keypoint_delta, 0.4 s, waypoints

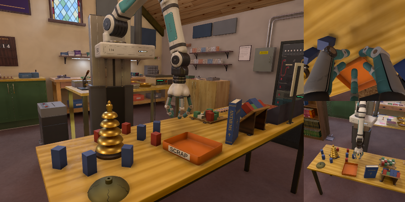R 126 225 845, 0 100 1, 70 1 -72, 47, tips 0 -31 147, 30 -10 147, 19 26 147, -18 25 146, -30 -10 147. Camera 1055, 0 19 98, 100 -2 0

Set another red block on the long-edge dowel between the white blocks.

R402528406502500492500499503t500500500i500500500m500500500r500500500l500500500
